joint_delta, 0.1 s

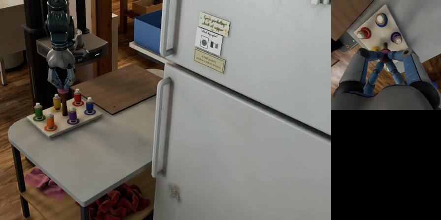R joints 42 -9 24 82 0 74 47, 537 -345 166, 0 0 -100, 17 -98 0, 18, tips 0 -21 157, 21 0 157, 0 16 154, -21 0 157. Torso joints 531. Camera 1808 -1103 988, -57 62 -54, 70 71 7

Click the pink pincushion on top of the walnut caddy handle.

R500501506503496496503510t500500500i501500501m500511504r499500500
